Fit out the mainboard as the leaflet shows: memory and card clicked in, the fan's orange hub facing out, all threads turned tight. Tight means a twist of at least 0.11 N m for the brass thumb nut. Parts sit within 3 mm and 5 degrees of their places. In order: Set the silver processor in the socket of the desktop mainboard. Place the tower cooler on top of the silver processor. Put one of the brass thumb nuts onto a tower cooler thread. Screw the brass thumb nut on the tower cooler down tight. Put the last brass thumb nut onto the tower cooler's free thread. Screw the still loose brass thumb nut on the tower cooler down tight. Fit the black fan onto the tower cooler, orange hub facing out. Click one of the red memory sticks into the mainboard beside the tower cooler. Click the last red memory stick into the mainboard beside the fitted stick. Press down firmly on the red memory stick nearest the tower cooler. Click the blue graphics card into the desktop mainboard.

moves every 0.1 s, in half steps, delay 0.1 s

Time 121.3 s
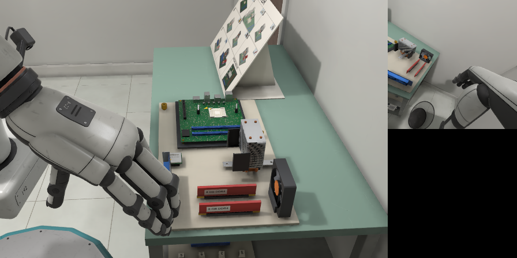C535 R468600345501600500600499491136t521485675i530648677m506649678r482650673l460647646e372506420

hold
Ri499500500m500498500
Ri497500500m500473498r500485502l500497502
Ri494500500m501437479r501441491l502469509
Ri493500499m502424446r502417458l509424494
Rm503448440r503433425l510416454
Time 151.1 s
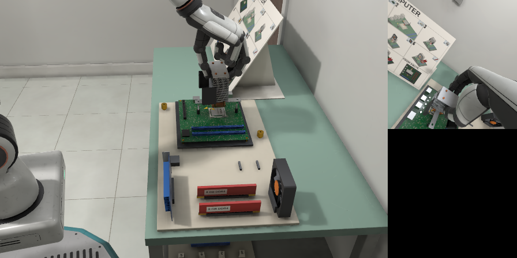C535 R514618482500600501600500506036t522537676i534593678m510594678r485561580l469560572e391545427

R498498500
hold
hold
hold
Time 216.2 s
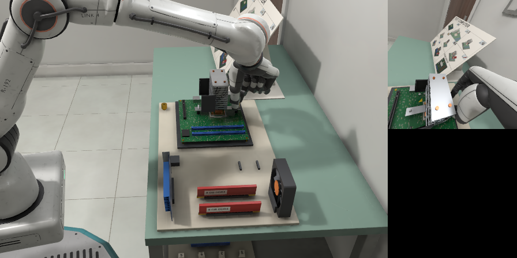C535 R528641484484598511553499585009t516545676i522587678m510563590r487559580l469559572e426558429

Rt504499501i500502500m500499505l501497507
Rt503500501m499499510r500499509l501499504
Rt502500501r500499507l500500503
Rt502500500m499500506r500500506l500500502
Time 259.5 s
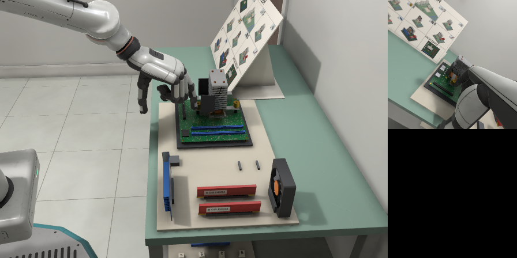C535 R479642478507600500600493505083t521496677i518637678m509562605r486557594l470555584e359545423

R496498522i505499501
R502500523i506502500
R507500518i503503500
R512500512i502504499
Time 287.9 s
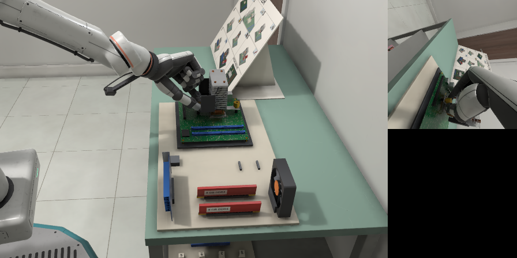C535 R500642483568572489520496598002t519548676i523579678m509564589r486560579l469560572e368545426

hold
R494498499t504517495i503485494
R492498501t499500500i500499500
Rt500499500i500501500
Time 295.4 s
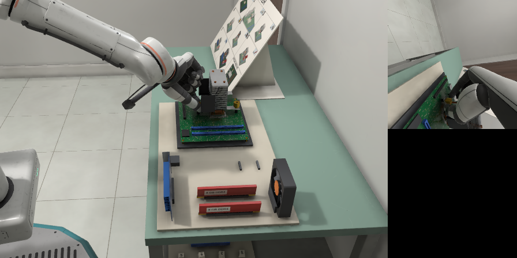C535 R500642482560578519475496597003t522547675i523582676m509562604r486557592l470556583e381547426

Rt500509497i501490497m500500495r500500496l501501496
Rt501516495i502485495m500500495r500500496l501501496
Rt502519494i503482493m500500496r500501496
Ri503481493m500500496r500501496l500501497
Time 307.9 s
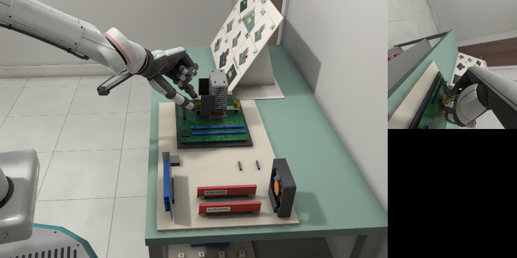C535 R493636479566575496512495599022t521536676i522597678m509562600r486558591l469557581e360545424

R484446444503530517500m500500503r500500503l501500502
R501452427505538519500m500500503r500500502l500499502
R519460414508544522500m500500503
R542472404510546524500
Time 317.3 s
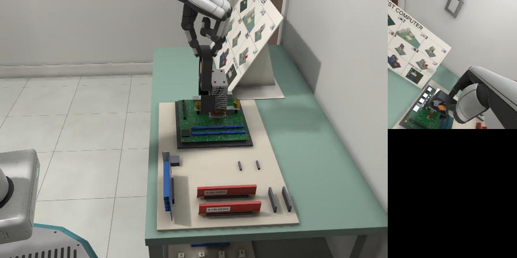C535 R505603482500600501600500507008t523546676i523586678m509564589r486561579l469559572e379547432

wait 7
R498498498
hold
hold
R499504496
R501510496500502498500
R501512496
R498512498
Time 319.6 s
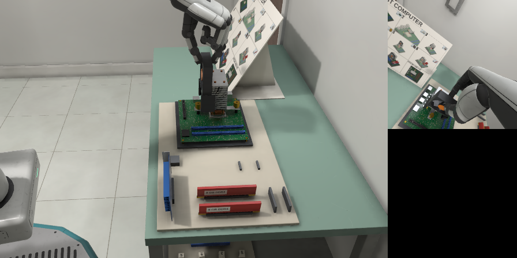C535 R506609482500600501600499506008t523546676i523586678m509564589r486561579l469559572e379547432

R498536498
R498532500
R498524500
R498518498t502516496i502483495
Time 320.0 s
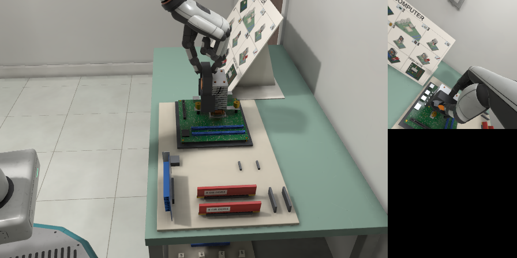C535 R506616482500600501600500506008t523546676i523586678m509564589r486561579l469559572e379547432

Rt500505499i500494499
Rt500499500i500501500
Ri500502500
Rt500499500i500502500
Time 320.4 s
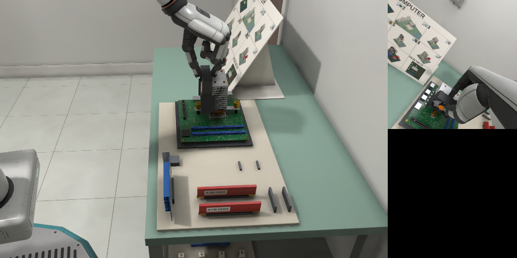C535 R506617482501600501600499506011t522543677i523587678m509564589r486561579l469559572e379547432

Rt500499500i500502500
Rt500495500i499507500m500499502r500499502l500499502
Rt500492500i499511500m500500503r500496504
Rt499494500i498511499m500498509r500498508l501497507
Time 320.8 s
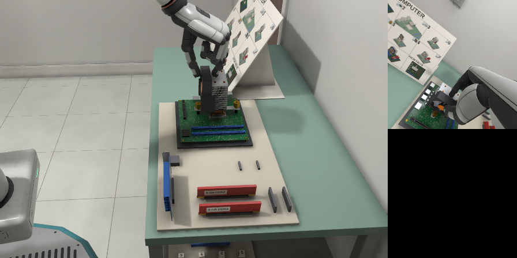C535 R506617482501600501600499506019t522538677i522594678m509563591r486559582l469559574e379547432

Rt499498500i498508499m500500508r500499506l501498504
Ri499501500m499500509r500500504l501498507
Ri500497500m500500503r500500503l501499506
Rm500500503r500500503
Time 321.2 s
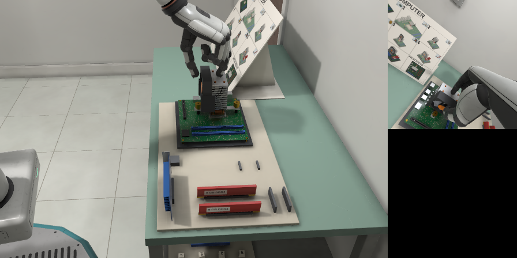C535 R506617482500600501600499506024t522536677i521600678m509562601r486557589l470555582e379547432

R498496500i500497500m500500503r500500503
Rr500500503l500500501
Rm500500503r500500503
R498498498
hold
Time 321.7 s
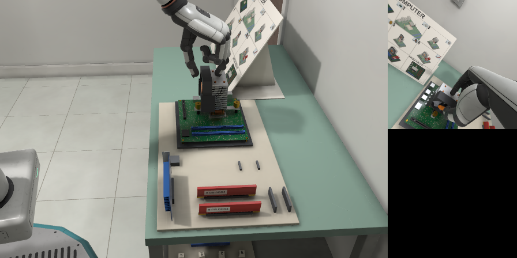C535 R506617482500600501600499506023t521536677i521598678m509562605r486557593l469555584e379547432

hold
R499476494
R501460484t500497500i500503500
R505478450t500491500i500508500
R507516414502500500500t500486500i500513500
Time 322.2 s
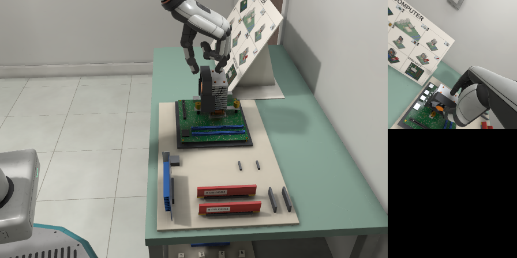C535 R506612480501600501600499506025t521534677i521599678m509562605r486557593l469555584e378547431

R511538394t500484500i500516500
R511538390t500483500i500517500
R512538388t500483500i500517500
R512538388502500500500t500483500i500517500
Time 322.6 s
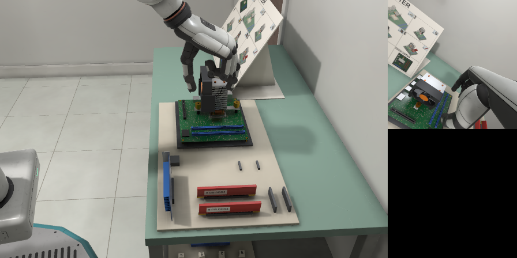C535 R509619457500600502600500506056t521514677i521620678m509562605r486557593l469555584e376546426

R511538392t500483500i500516500
R511538390t500483499i500516499
R509538392500502500500t500485498i500514498
R511538392
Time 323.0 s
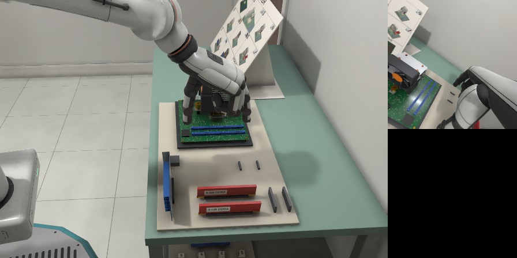C535 R512628434500600504600500506091t521491676i521643678m509562605r486557593l469555584e378547423

R511538390500502498500
R511538394
R507530414500500500500
R506522434500500500500
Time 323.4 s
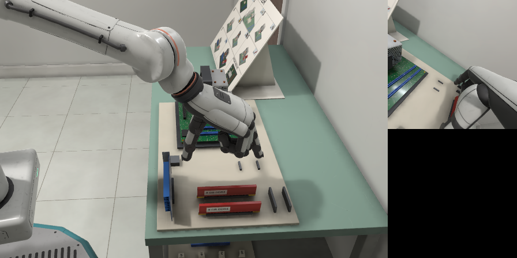C535 R515636411500600505600500506099t521485675i521647677m509562605r486557593l469555584e384548418

R503510462
R501504484
R499500496
R498500498
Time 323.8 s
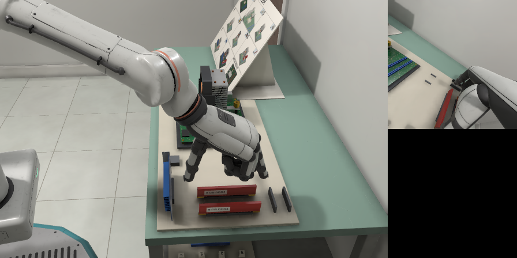C535 R516639404500600505600499506099t521484675i521647677m509562605r486557593l469555584e386549417

R498498498
hold
hold
R498500500
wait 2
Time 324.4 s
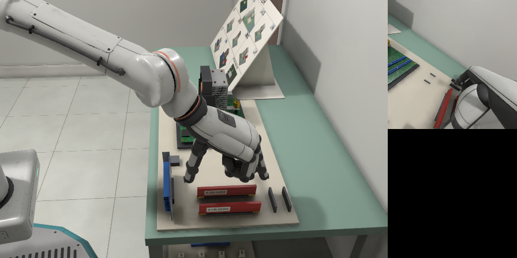C535 R516639403500600505600499506099t521484675i521647677m509562605r486557593l469555584e386549417

hold
hold
hold
hold
hold
hold
R498498502
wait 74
R498500500502500500500
R499506494510500500500
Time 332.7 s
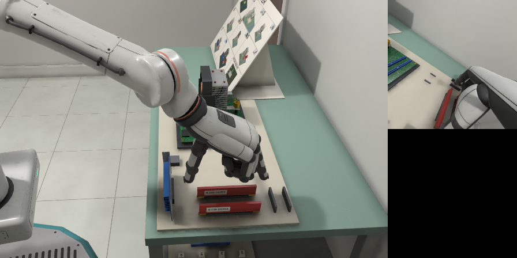C535 R516639404500600505600499506099t521484675i521647677m509562605r486557593l469555584e386549417

R500514490520498502500
R500520488522498500500
R501524492520500500500
R498526498512500500500
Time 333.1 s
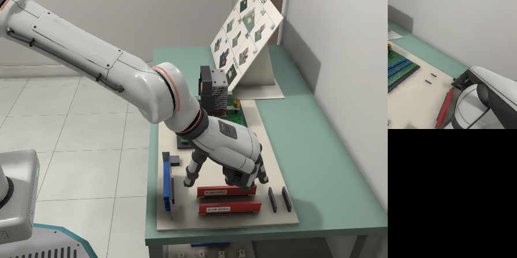C535 R516643402500598518600499507099t521484675i521647677m509562605r486557593l469555584e390551413

R498524500
R498512502
R498502502
R498498502500500500500
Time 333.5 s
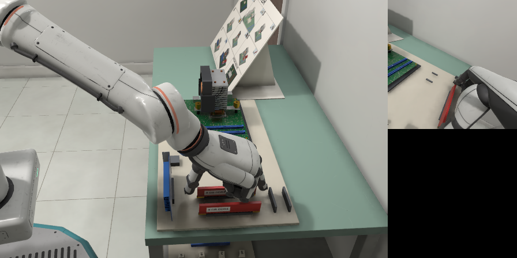C535 R516647403499598521600499507099t521484675i521647677m509562605r486557593l469555584e392551412

Rt500509502i500497501
Rt500511502i500495502
Ri500495501
Rt500501500i500498500
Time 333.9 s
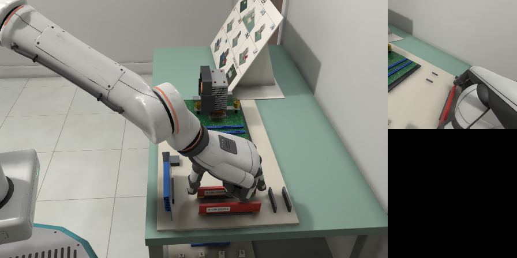C535 R516647403499598521600499507089t521492676i521644678m509562605r486557593l469555584e392551412

Rt500517503i500483504m500500498r500500498l501500499
Rt501535503i501465505m500499495r500500496l501501496
Rt502549501i502452504r500500496
Rm500500495r500500496l501501496
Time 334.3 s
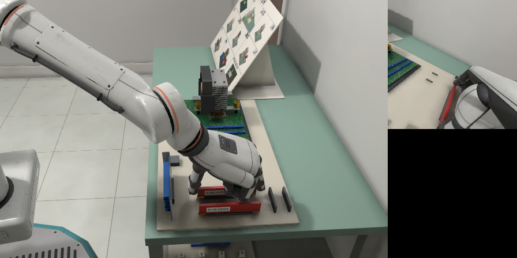C535 R516647403499598521600499507086t521494677i521641678m509561601r486557590l470556581e392551412

Rt502548500i502453503m500500495r500500496l501501497
Rm500500496r500501496l501501497
Rm500500496r500501496l500501497
Rm500500496r499501496l500501497
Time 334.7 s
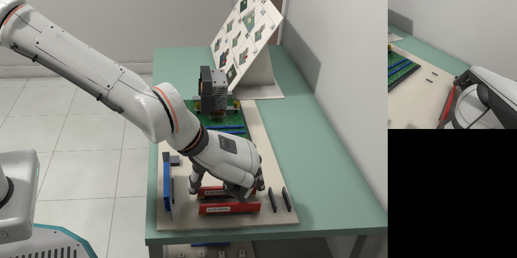C535 R516647403499598521600499507086t522495677i521641678m509561595r486558585l470558577e392551412

Rm500500496r499501496l500501497
Rm500501496r499501496l500501497
hold
Rt500536502i501464504r500501499
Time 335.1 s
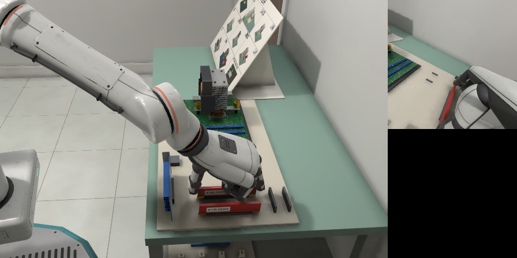C535 R516647403499598521600499507087t521494677i521641678m509563590r486559580l469559573e392551412

Rt500512502i500488503m500500501r500500501l500500501
Rt500499500i500501500m500499502
Rt500499500
Rt500499501i500501500
Rt500499501i500501500
Rt500495499i500503499m500500502r500499502l501499502
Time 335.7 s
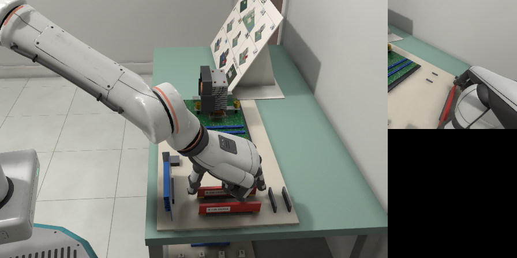C535 R516647403499598521600499507091t521490677i521644678m509562592r486559581l469559574e392551412

Rt500494498i500504498m500500507r500499506l501498505
Rm500500509r500499505l500500505
Ri500502499m500500509l501498506
Ri500501500m499500506r500500503l501498504
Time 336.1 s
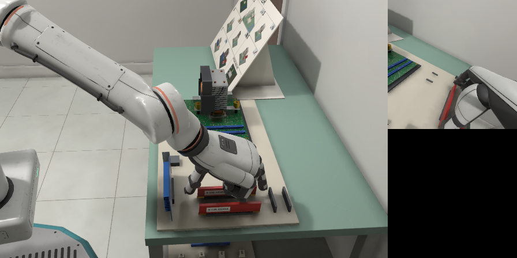C535 R516647403499598521600499507099t521485675i521648676m509561600r486558587l469558579e392551412

Rl501498504
Rm500501502r500500503
Rr500500503l500500502
Rr500500503
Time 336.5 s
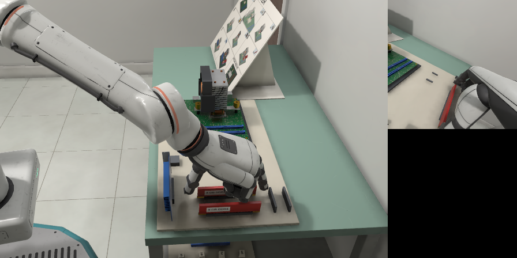C535 R516647403499598521600499507100t521484675i521649676m509562605r486557590l470555584e392551412

Rr500500503
Rl501500500
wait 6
R498496500
R498494500
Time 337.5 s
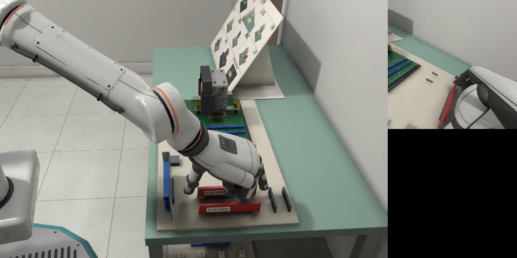C535 R516647403499598521600499507100t521484675i521649676m509562605r486557594l470556585e392551412

hold
hold
R500498500t500509502i500490502
Rt500511502i500488502
R498498500
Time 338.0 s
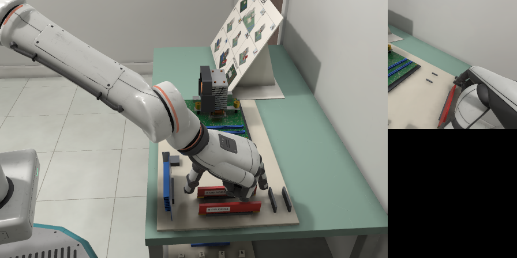C535 R516646403499598521600499507092t521489676i521642677m509562605r486557594l470556585e392551412

Rt500508502i500492502
Rt501525504i501475504m500500496r500500497l500500497
Rt501542503i502457502r500500496l501500496
Rt501549501i502451500m500500495r500500496
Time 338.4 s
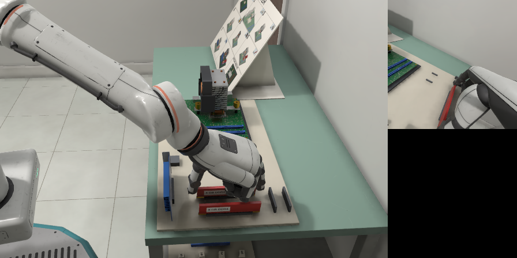C535 R516646402499598521600499507087t521492677i521639678m509562603r486557592l470556583e392551412

Rm500500495r500500496l501501496
Rr500500496
Rt502548501m500500496r500501496l501501497
Rm500500496r500501496l500501497
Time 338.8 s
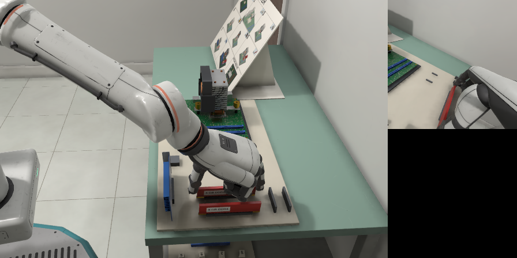C535 R516646402499598521600500507086t521493677i521638678m509562597r486557587l470557578e392551412

hold
Rm500500496r499501496l500501497
hold
Rm500501496r499501497l500501497
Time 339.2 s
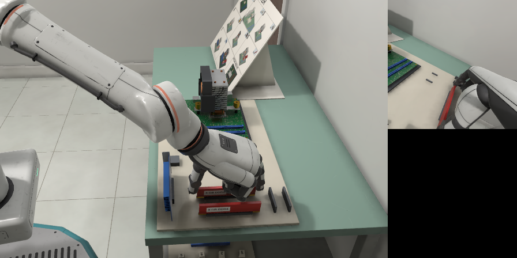C535 R516646402499598521600500507086t521493677i521638678m509562592r486558582l470558574e392551412

R498496502
R499480504t501548501m500501498r500502499l500501499
R499462516
R497462550498500500500
